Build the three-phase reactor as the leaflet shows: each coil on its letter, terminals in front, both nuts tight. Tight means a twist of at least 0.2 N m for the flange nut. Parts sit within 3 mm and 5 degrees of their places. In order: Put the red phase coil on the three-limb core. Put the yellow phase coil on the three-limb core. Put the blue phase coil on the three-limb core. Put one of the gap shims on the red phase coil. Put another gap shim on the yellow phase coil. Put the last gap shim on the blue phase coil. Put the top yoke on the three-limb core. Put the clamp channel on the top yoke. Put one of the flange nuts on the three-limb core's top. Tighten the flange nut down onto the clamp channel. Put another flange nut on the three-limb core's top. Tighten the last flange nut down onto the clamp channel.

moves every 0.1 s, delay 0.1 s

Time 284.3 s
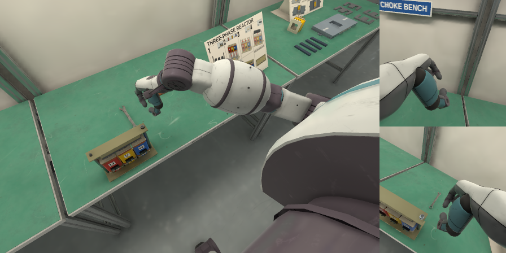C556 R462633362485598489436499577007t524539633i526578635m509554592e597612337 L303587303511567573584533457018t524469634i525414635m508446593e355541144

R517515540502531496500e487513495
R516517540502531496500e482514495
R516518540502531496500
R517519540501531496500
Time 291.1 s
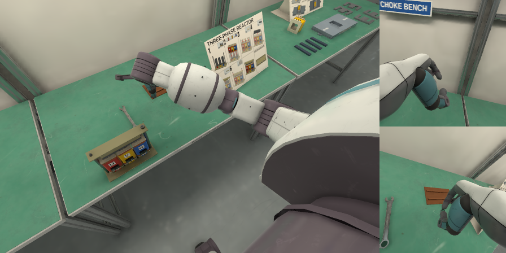C556 R458649397499600501495499600000t524543633i528572636m509555579e568622340 L303587303511567573584533457018t524469634i525414635m508446593e355541144

R476487458499470501500e511493503
R476487458499470501500e509493504
R477487458498470501500e505493506
R476487458498470501500e501493507
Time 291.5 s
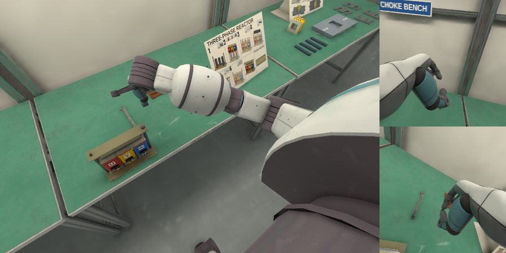C556 R448643379500600501452499588000t524543633i528572636m509555579e572619342 L303587303511567573584533457018t524469634i525414635m508446593e355541144

R476488458499470501500
R476488459499470501500
R476489458499470500500
R475489458499470500500
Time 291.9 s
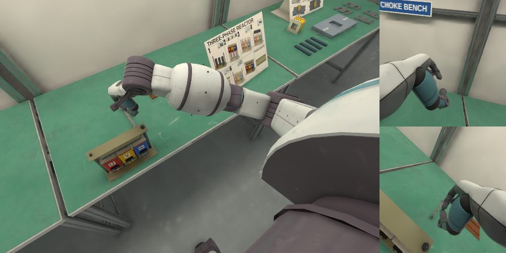C556 R438638360500600501419499559000t524543633i528572636m509555579e571616345 L303587303511567573584533457018t524469634i525414635m508446593e355541144

R475490458498470501500
R474490457498470501500
R474491456499472500500
R474493455499476500500
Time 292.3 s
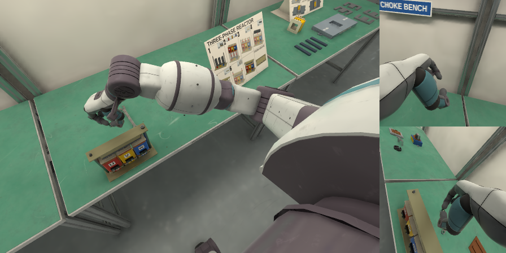C556 R428633341500600501402500518000t524543633i528572636m509555579e563614348 L303587303511567573584533457018t524469634i525414635m508446593e355541144

R473496454498480501500
R475501458499486501500
R480505465499491500500
R487510477499495500500
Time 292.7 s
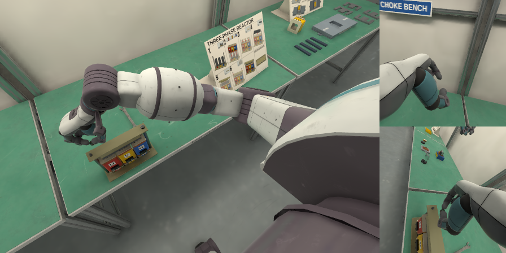C556 R418633322499600500400500492000t524543633i528572636m509555579e550615349 L303587303511567573584533457018t524469634i525414635m508446593e355541144

R493512488
R497508496
hold
hold
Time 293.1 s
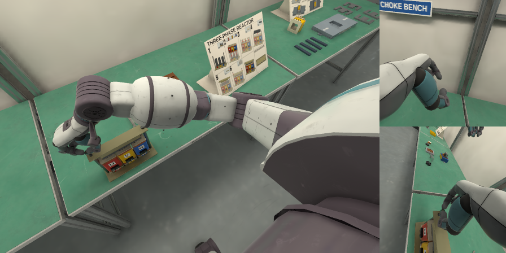C556 R415636317500600500401500490000t524543633i528572636m509555579e546618346 L303587303511567573584533457018t524469634i525414635m508446593e355541144

hold
R500501500
R501502500
R502504500
R501505500
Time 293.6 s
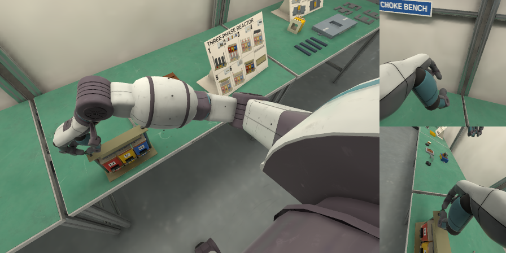C556 R415637318499600500401499490000t524543633i528572636m509555579e546618346 L303587303511567573584533457018t524469634i525414635m508446593e355541144

R500505500
R500504500
R500503500
R500502500e501498502
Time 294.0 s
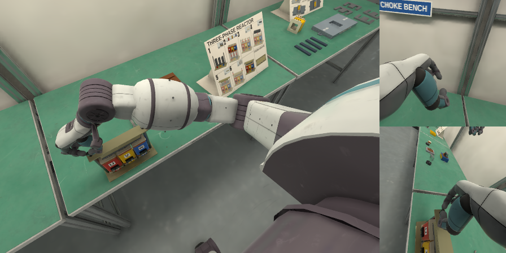C556 R415639317499600499401499490000t524543633i528572636m509555579e547619345 L303587303511567573584533457018t524469634i525414635m508446593e355541144

R500502500
R500500500m500501499
Ri500495498
hold
hold
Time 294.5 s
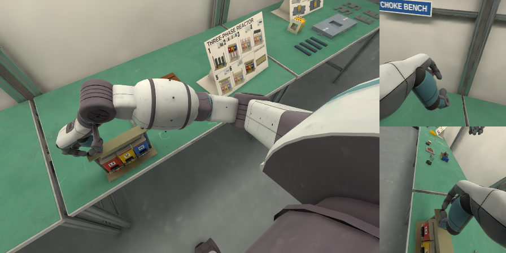C556 R415639317499600499401499490000t524543633i527571635m509556578e547618346 L303587303511567573584533457018t524469634i525414635m508446593e355541144

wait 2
Rt501507498i501494498
Rt500501499i500500499m500500502
Rt500495500i501505500m500500503
Rt497496500i502505500m500500504
R499500500t493497500i506502500
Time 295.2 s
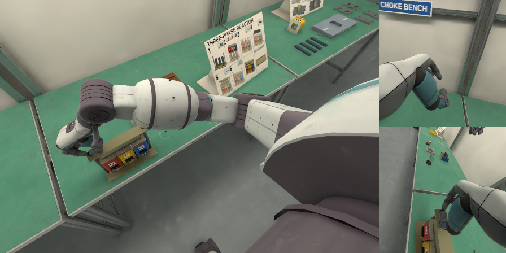C556 R415639317499600500401499490002t524541633i528573635m509556580e547618346 L303587303511567573584533457018t524469634i525414635m508446593e355541144

Rt489503500i509497500m500500503
Rt489506500i509494500
Rt494506500i505494500m500500502
Rt500507499i500494499
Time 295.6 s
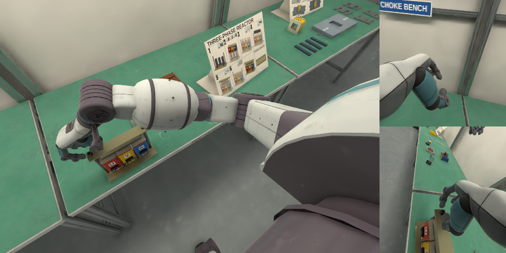C556 R415639317499600500401499490000t512544633i537571636m509556584e547618346 L303587303511567573584533457018t524469634i525414635m508446593e355541144

Rt505508499i496493498m500500502
Rt507508498i495492497
Rt507505499i497495498
Rt508504498i497496498
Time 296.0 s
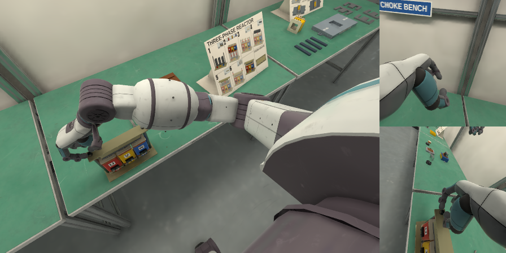C556 R415639318499600500401499490000t513548634i536566635m509556586e547618346 L303587303511567573584533457018t524469634i525414635m508446593e355541144

Ri496497497
Rt509504497
Rt509504497i495496497
Rt510505496i496496496
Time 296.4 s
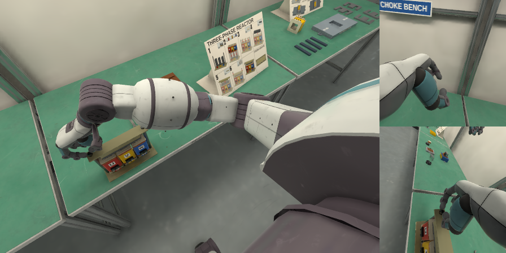C556 R415639318499600500401499490000t516545635i533568636m509556586e547618346 L303587303511567573584533457018t524469634i525414635m508446593e355541144

Rt509506496i496495496m500500501
Rt507507496i498495497
hold
Rt502499499i499502500
